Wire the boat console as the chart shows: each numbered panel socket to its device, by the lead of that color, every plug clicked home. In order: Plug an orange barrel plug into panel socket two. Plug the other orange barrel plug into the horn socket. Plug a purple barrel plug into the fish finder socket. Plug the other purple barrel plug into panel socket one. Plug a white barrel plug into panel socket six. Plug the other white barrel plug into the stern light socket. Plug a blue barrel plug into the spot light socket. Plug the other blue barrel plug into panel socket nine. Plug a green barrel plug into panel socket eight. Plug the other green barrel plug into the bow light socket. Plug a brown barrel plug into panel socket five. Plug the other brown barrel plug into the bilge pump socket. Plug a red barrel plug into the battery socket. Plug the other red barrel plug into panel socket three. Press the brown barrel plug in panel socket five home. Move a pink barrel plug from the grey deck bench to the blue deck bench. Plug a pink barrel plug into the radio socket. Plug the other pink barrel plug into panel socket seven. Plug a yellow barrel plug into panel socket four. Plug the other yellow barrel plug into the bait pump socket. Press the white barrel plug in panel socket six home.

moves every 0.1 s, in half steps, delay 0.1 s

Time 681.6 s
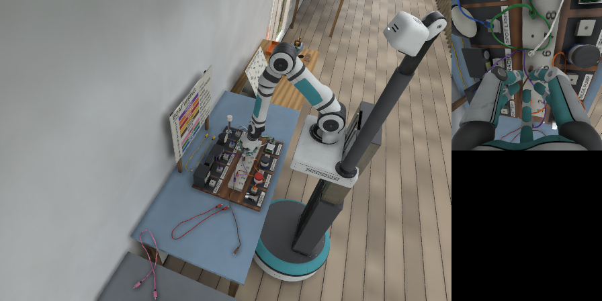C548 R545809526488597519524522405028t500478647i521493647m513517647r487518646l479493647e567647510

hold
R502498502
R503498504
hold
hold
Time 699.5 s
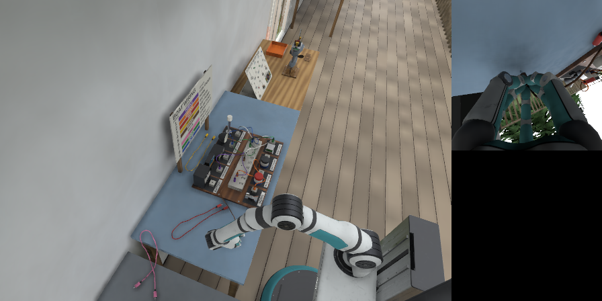C548 R530836405547577543558437552009t500489645i510496645m509509646r490510646l490497645e560705368

R499506492491500508500t500501499i497501499m496497497r504497498l502500499
R501504494486500513500t500498500i501500500m498499498r502498499l499499500
R504500499480500522500t500497501i503499501m499501499r501499500l497498501
R504496501473500531500t500497501i503499501l497498501
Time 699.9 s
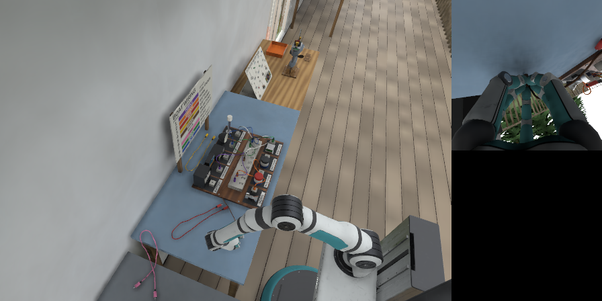C548 R528837403543581539560442555012t500488645i511497645m510511647r490512647l489497645e561704368

R507494503470500534500i502499501m498500500r502499500l498499501
R507494505468500534500m497500500
R509494504468500536500m496499499
R509496504468500536500r503497498
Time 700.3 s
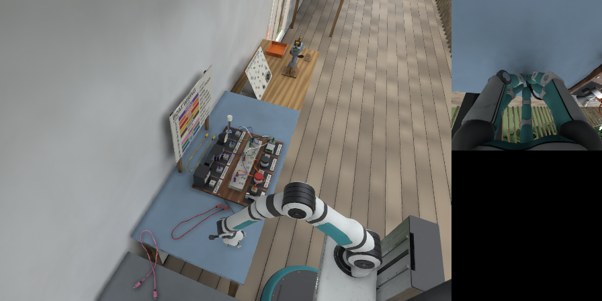C548 R528836402523595521570469564016t500485646i513496646m511513647r490513648l487496646e570692374

R509496506470500534500m495499498
R507496507471500532500r504498498
R507498507473500529500r505498498
R509498506476500527500m494499499r506499498
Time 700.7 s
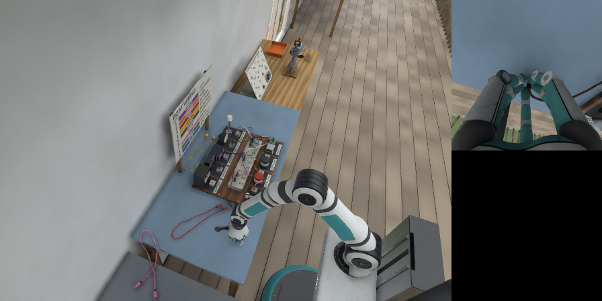C548 R528835402498600499574502567015t500485646i514496646m511512647r489511647l487496646e579685381

R509498506478500524500r507499498
R505500503483500519500
R502502502488500514500m493500498r508499498
R504504501486500515500r508500498
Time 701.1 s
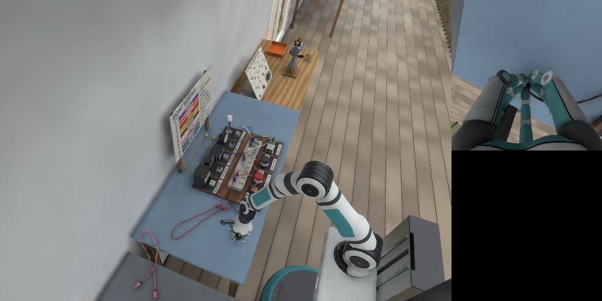C548 R529834403482597483571525566014t500485646i514496647m511511647r489511647l487496646e583685388

R504504501483500519500m492501498r509500498
Rr509501498
R502502502500502500500r508501498
R502502500508502490500t500501500r503500499
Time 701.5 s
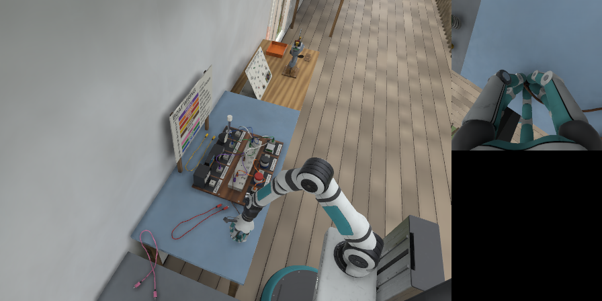C548 R529835403472593475568537563012t500485647i514496647m506512646r493512646l487496646e585686392

R504504499514500485500r499500500
R504504501517500481500r498500500
R502502502517500481500t500502500m498500499
R502500502510500490500t500501500m500500499
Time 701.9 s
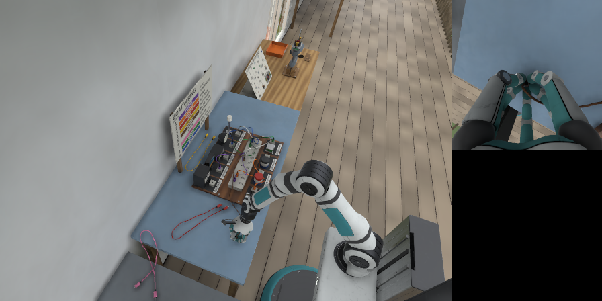C548 R530836403482597484572524565013t500485647i514496647m505512646r491512647l487496646e583685388

R502500502504500497500m503500500
hold
Rm502500501
hold
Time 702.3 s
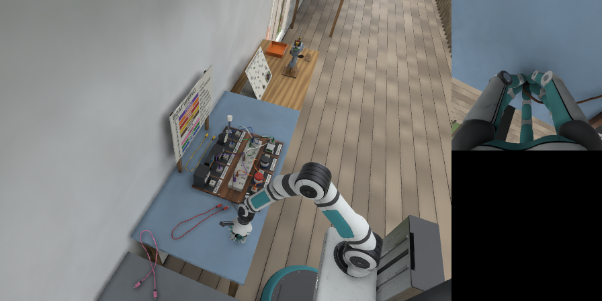C548 R530836404487598488573518566013t500486647i514496647m507512646r491512647l486495646e582685387

hold
hold
R502498502
hold
hold
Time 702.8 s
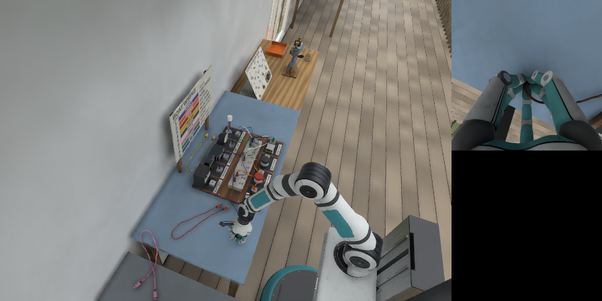C548 R530836404487598488573518566013t500486647i514496647m508512647r491512646l486495646e582685387

hold
hold
hold
R502496500502500498500
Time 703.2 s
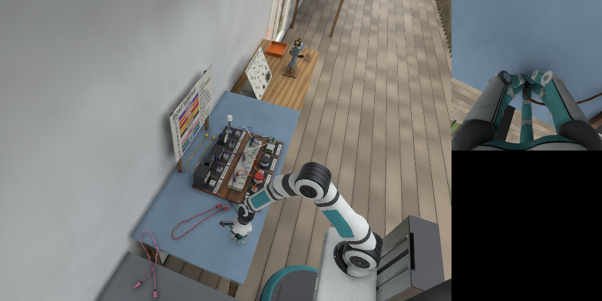C548 R530836404487598488573518566013t500486647i514496647m508512647r491512647l486495646e582685387

R502494500504500497500t500502500i498501500m499498500r501499500l501501500
R502494498505500495500t500501499i499500499m499498499
R502496498506500491500t500505498i494502497m496494497r504495497l506502497
R500498498508500490500t500501500i499500500m499498500r501499500l501500500
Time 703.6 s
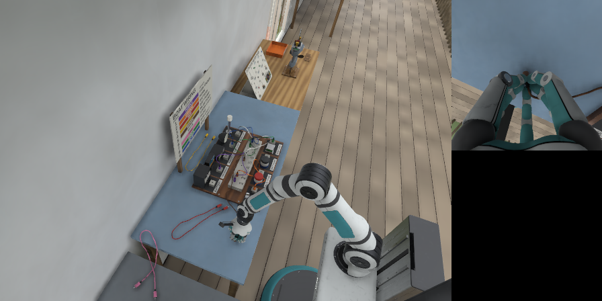C548 R530835404490599491573513567011t500487646i512496646m508511646r492511647l487496646e581685385

R498498498510500490500i499500500m499499500r501499500l501500500
R500498498508500490500t500504498i495502497m496495497r504495497l506502497
R500498498507500493500t500507496i491503495m494492494r506492495l509503495
Rr505492495
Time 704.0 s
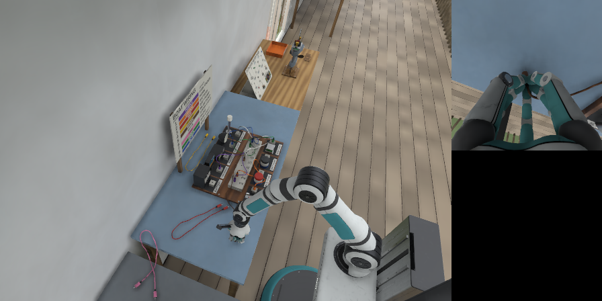C548 R529835403498600498574503567006t500489646i510497645m506509646r494509646l490498645e579685382

Rt500505497i494502497m496494496r504494496l506501497
Rt500502499i497501499m497496498r503496498l504500498
hold
Rt500502499m496496497r503496497l504501498
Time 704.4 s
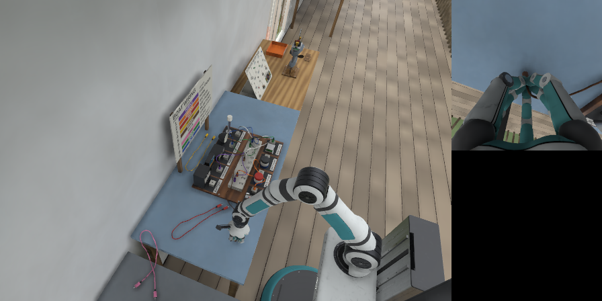C548 R529835403498600499574502567004t500491645i509497645m507508646r494509646l491497645e579685382

Ri495501497m496495496r504495496l505501497
Rt500505497i492502495m494492494r506492494l509502495
R502500500502500498500t500511493i485505489m489486488r511486488l516505489
R502498500t500516490i479507484m485481483r514481483l522507484
R502498500502500498500m485481482l522507483
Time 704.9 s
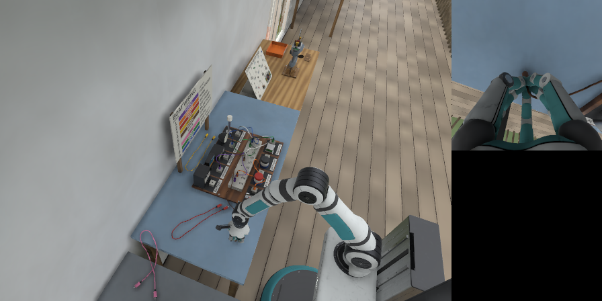C548 R529835403499600499574501567002t500492644i509498644m506507645r494508645l491498645e579686381

Rr514481483
R502496502
Ri478506484
R502490500
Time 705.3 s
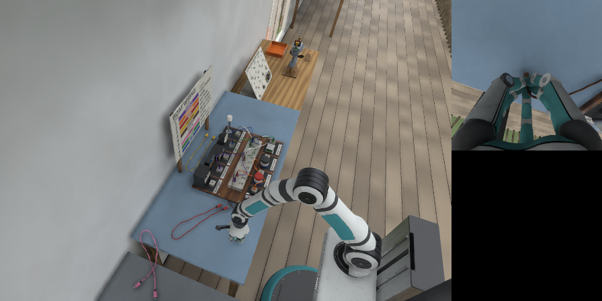C548 R529834404500600500574500567001t500493644i509498644m505507645r494508645l491498645e579685381

R502482500
R502474500
R502472502
R502480502
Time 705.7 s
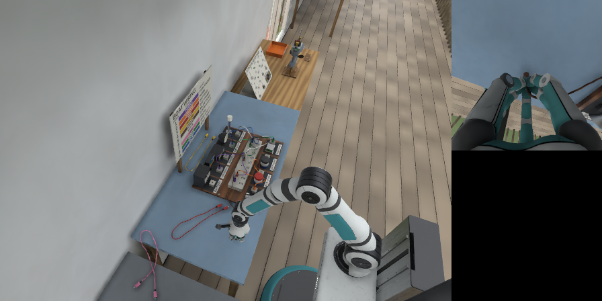C548 R529830403500600500574500567001t500493644i508498644m506507645r494507645l492498644e581683380

hold
hold
hold
R502474502501498504500t500522483i470509472m480473471r520473471l531510472
R505446503503494508500t500526478i465511464m477469463r523469463l535511464
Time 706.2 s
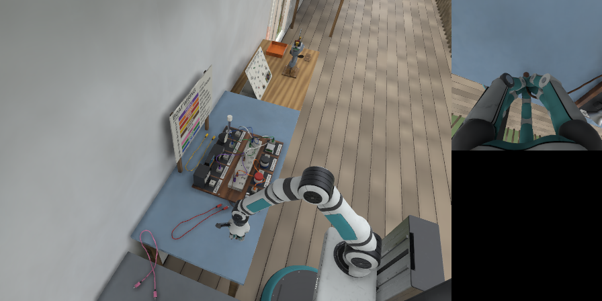C548 R529829403500600500574500567001t500493644i508498644m506507645r494507645l492497644e582682380

R510424512506480509500l536512464
R515416526506466509500t500526478i465511464m477469463r523469463
R523420549505458507500
R531432570507454505500m477469462
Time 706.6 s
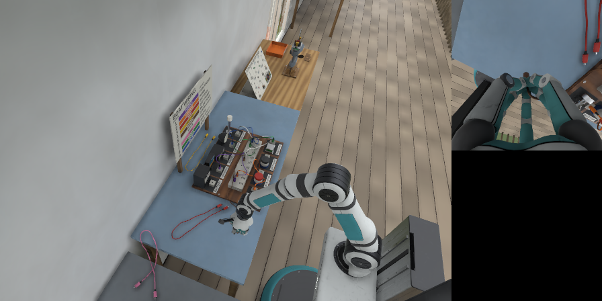C548 R531814406493600503563502578000t500493644i507498644m505506644r494507644l493498644e593673376

R536450583506452501500
R538468587506452499500
R539480589506452497500
R538488587506452497500
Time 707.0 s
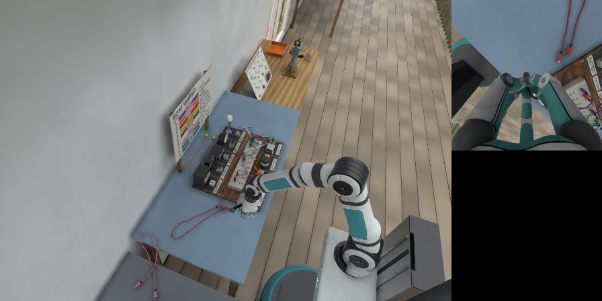C548 R538802426490599504527499596000t500493644i507497644m506506644r495507644l493498644e603669381

R537494581504452497500
R535498579504450497500
R534500577506450497500
R532498575506452497500
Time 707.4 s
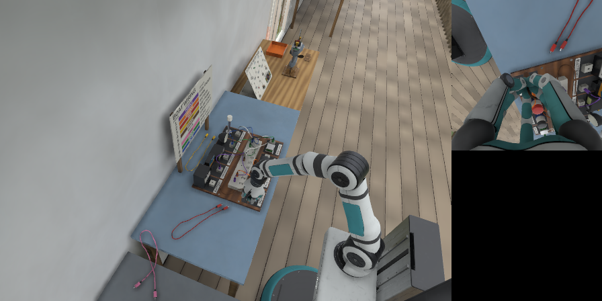C548 R546802444490599503490496599000t500494643i507497644m506506644r495507644l493498644e605671389

R534498573504452497500
R532498573504450499500
R531498572506450499500
R531498572506452501500
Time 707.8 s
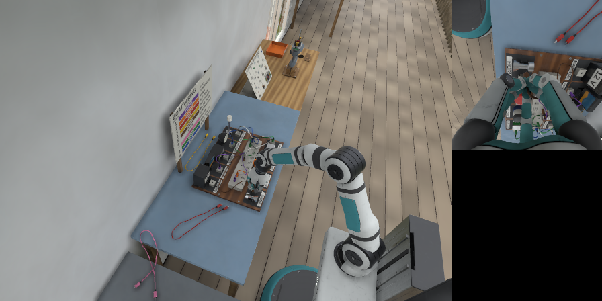C548 R553801461490600502454494589000t500494643i507497644m506506644r495507644l493498644e606675397

R533498571506452501500
R534500573508450501500
R534498575508450501500
R534500575508452501500
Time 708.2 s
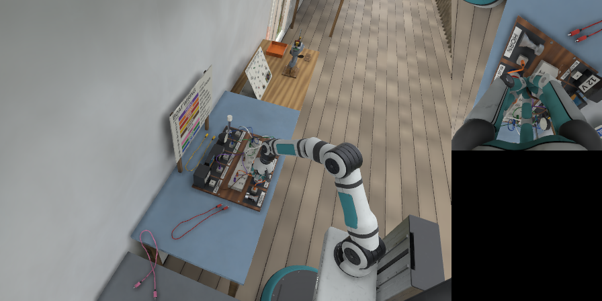C548 R559802475489599503428490569000t500494643i507497644m506506644r495507644l493498644e608678403

R535504579508452501500
R537508581508452501500
R537522581508452501500
R534538575508454499500
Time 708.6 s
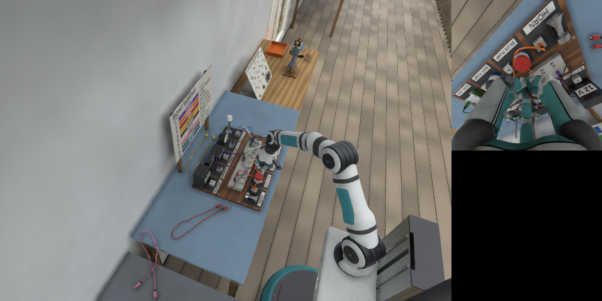C548 R566803493487599504408487537000t500494643i507498644m506506644r495507644l493498644e611685413

R525552557504462499500
R517560536502472500500
R507556517500484498500
R503544506
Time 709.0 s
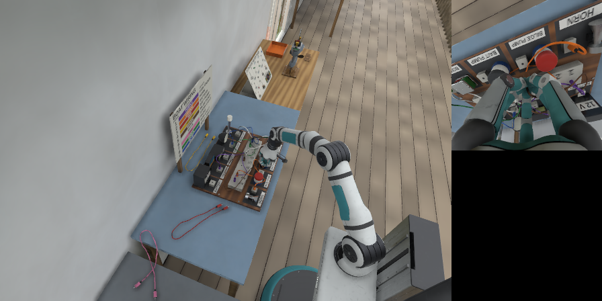C548 R571814506487599502401487508000t500494643i507498644m506505644r495507645l493498644e611698424

R502524500500500500500
R502506498
hold
hold
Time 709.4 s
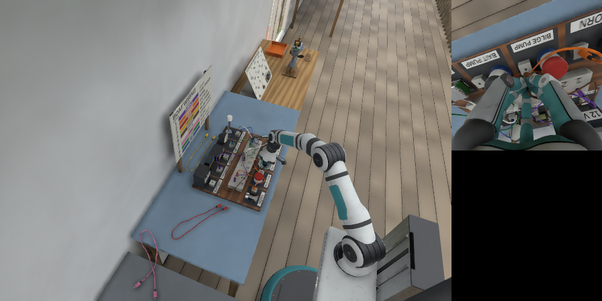C548 R572821507487599501401487506000t500494643i507498644m506506644r494507645l493498644e610703427

hold
hold
R499496496
Rr523469462
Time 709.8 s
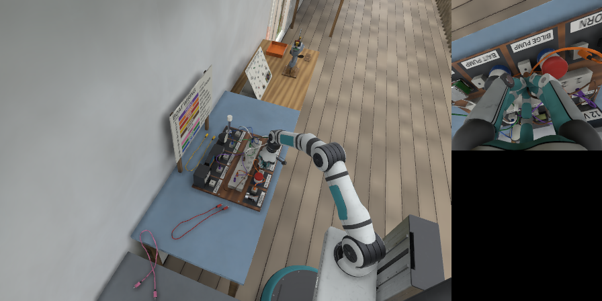C548 R572821507487599501401487506000t500494643i507497644m507505644r494507645l493498644e610702427

R501496496
Rl535511464
hold
R500498498
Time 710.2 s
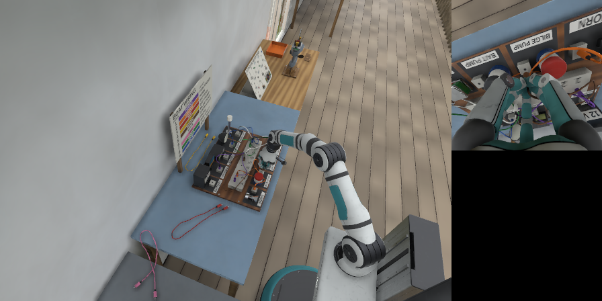C548 R572820507487599501401487506000t500494643i507497644m507506644r495507645l493498644e610702426

R498506500
R498514502
R498516502
R498514502
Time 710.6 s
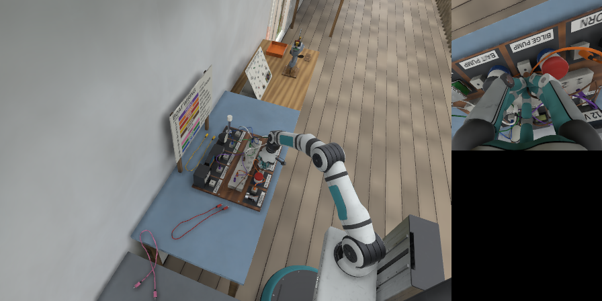C548 R571822507487599501401487506000t500494643i507497643m507505644r495507645l493498644e610704427

R498510502
R498508500
R498506498
R498506498
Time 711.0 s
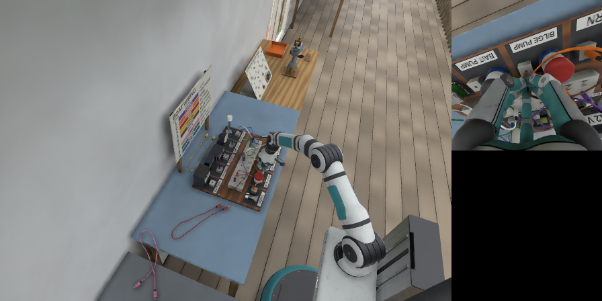C548 R571825508487599501401487506000t500494643i507497643m507505644r495507645l493498644e609706428

R500506498
R502510498
R504516497
R501522496
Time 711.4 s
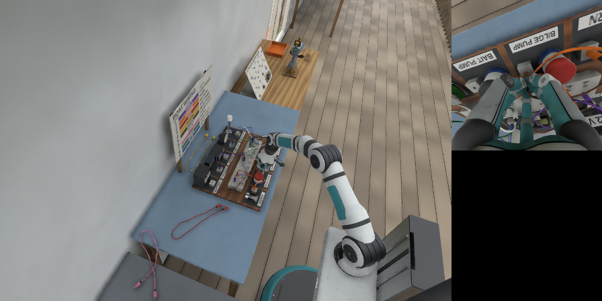C548 R570827508487599501401487506000t500494643i507497643m507505644r495507645l493498644e609708429

R501524496
R501524496
R502518498
R502516498
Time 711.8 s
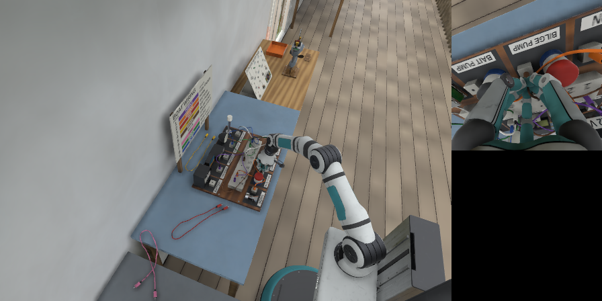C548 R570828508487599501401487506000t500494643i507497643m507505644r495507645l493499644e609708429

R502506498m475471463
R502498498
R502496498
hold
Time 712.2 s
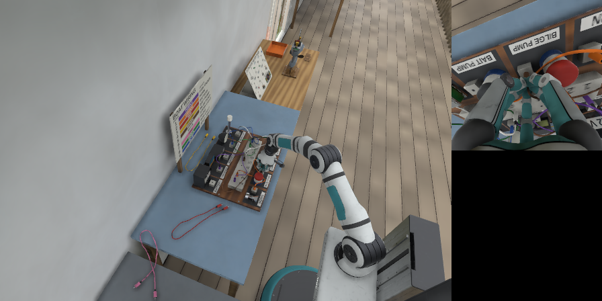C548 R570828508487599501401487506000t500494643i507497643m507505644r495507645l493499644e609708429

hold
R502502498
R500506498t500525479i466512466m475471464r522469463
R500504498t500517487i474509477m481479476r517476475l526507477
R500502498t500499497i495502494m493496493r504494493l505500494
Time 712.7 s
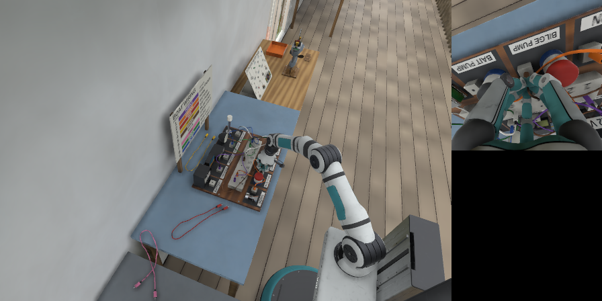C548 R570828508487599501401487506000t500494643i507497643m508505644r495507645l493498644e609708429

R502500498t500487503i511497503m504511502r494508502l488496503
R502496498t500486503i514496503m505513502r492511502l486494503
R502492498m506513503r492512503l485495504
R502490498500500500500i506499502m505510503r496506502l493498502
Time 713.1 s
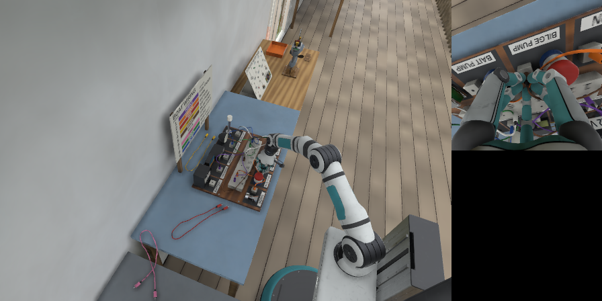C548 R570828508487599501401487506021t500481646i517494646m511514645r489515646l483494646e609708429

R502490498t500499501m503507502r499501501l499500501
R500488498l501500500
R500480498i499500500m500502501
R502472498m499500501
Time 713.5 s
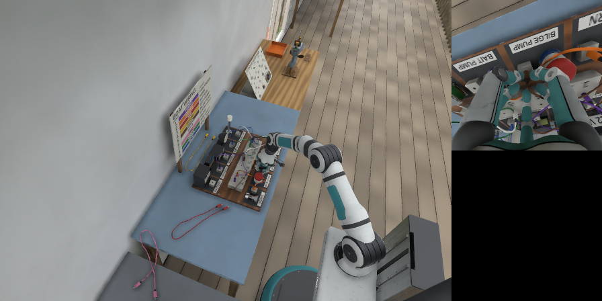C548 R570825508487599501401487506031t500479647i521493647m515522648r487518647l479493647e609707429

R502460498m498497500
R501450496m498496499
R501436496m498496499
R502428498m498497499
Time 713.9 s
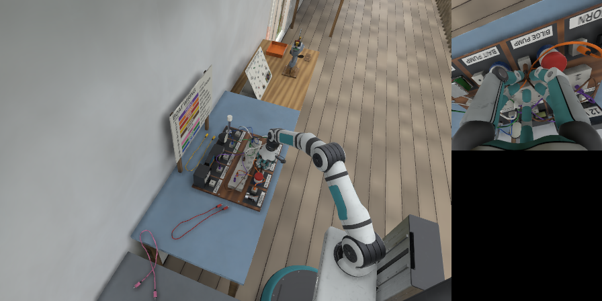C548 R570815508487599501401487506028t500479647i520493647m513519647r487518647l479493647e610701426

R502452498m499498499
R502484498
hold
R500498500
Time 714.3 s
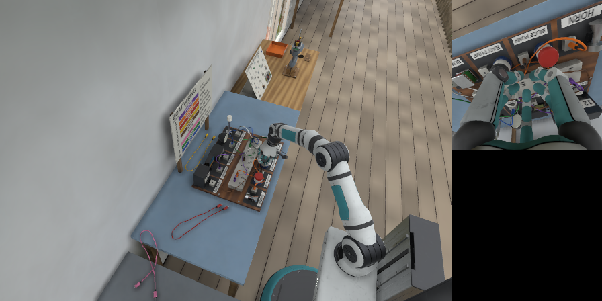C548 R571809508487599501401487506027t500479647i520493647m512517646r487518647l479493647e611698424

hold
B506497500
B517492500
B529488500
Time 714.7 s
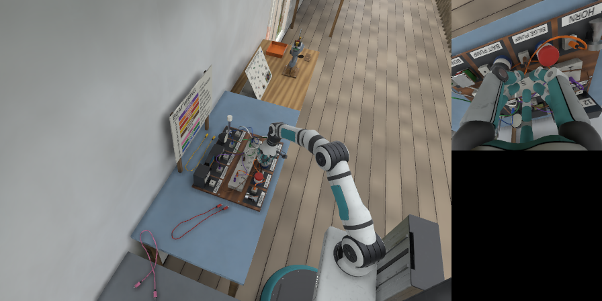C548 R569808510487599501401487506027t500479647i520493647m512517646r487518647l479493647e609698427

B537484500
B541482500
B541482500
B537484499
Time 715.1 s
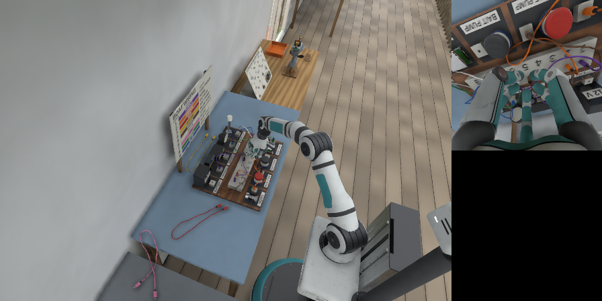C548 R557809523487599501401487506027t500479647i520493647m512517646r487518647l479493647e599698437

B530487499
B520492500
hold
hold
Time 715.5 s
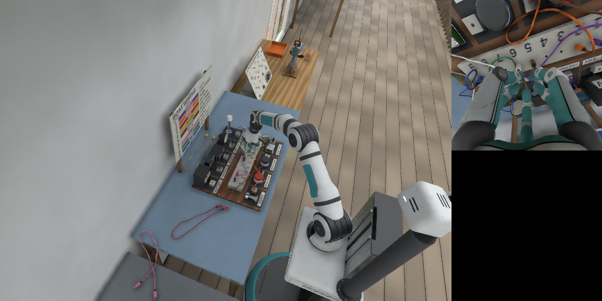C548 R548809532488599501401488507027t500479647i520493647m512517646r487518647l479493647e589698447

hold
hold
hold
hold
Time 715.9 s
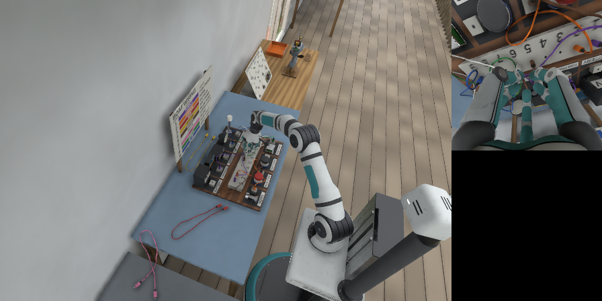C548 R548809531487599501401487507027t500479647i520493647m512517646r487518647l479493647e589698447

hold
hold
R488486478500496498500
R472478456497494492500
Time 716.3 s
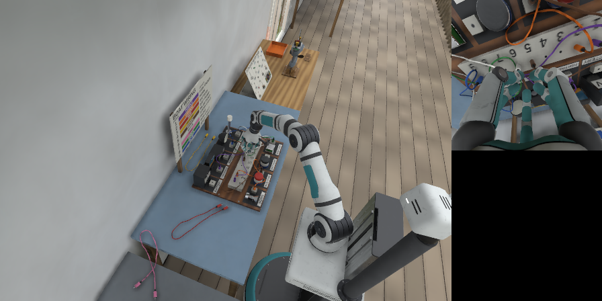C548 R548809531488599501401488506027t500479647i520493647m512517646r487518647l479493647e589698447

R457482433496490489500
R446492416493486485500
R438496404492484479500
R432498395493482475500
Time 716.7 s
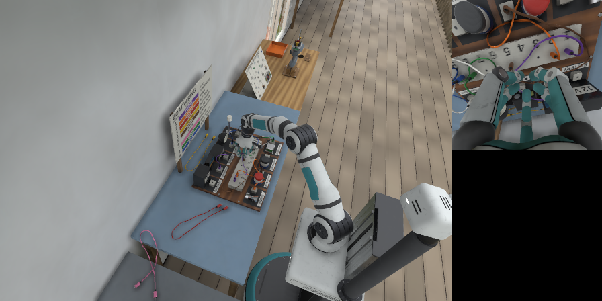C548 R536806512500600495400500496027t500479647i520493647m512517646r487518647l479493647e580692439

R427498391497480472500
R429498389499478470500
R429498389502478469500
R431500389507476470500
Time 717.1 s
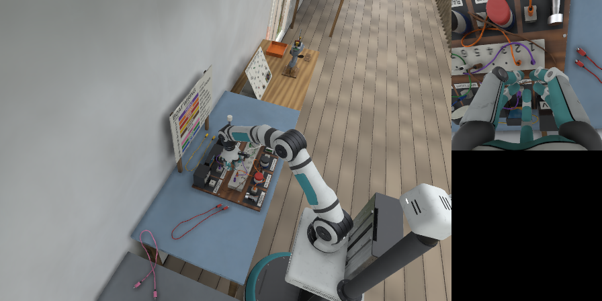C548 R523806491520598496404519482027t500479647i520493647m512517646r487518647l479493647e571691431

R431502389511476472500
R431506389513476471500
R431516391515474473500
R434528396518474476500
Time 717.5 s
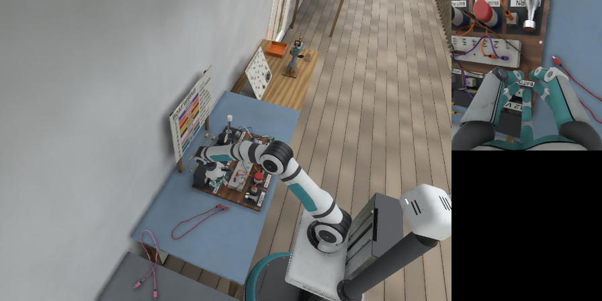C548 R508807467541591511415542468027t500479647i520493647m512517646r487518647l479493647e557693417

R443550409516478479500
R454572425514482479500
R471582450511488484500
R485580474508492488500
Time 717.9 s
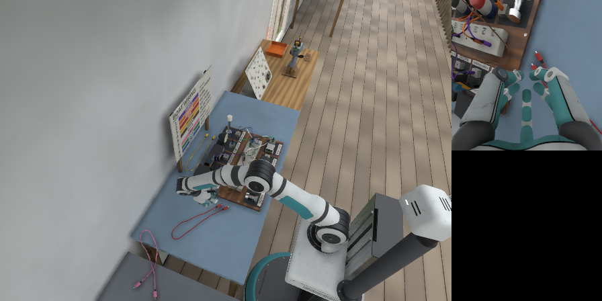C548 R495822448553579530430561462027t500479647i520493647m512517646r487518647l479493647e539710403

R496566491503496493500
R501552496499498496500
R502528500
R502508500
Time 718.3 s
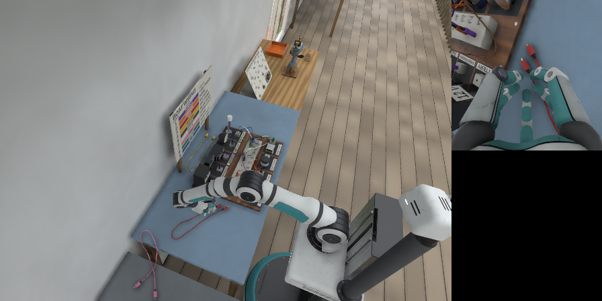C548 R495833447556576532434565461027t500479647i520493647m512517646r487518647l479493647e535719403

R502498500500500502500
hold
R505498503t500499500i501500500m501501500r500501500l499500500
R521502513500504500500t500498500i502499500m502502500r499501500
